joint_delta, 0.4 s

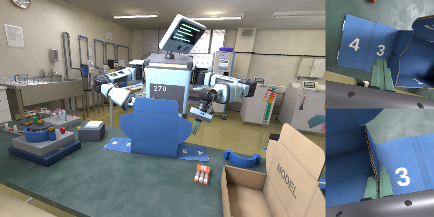R joints 94 30 -109 107 39 -68 94, 504 -111 23, 53 1 -85, 1 -100 -1, 3. L joints 97 53 -91 113 79 -66 66, 474 202 118, 21 -25 -94, 6 -96 27, 0. Torso joints 486. Base. Camera 1256 126 449, -96 -12 -27, -14 99 6

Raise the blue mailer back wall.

R489518505504484531507497 L435565541319736485144500 B500500500
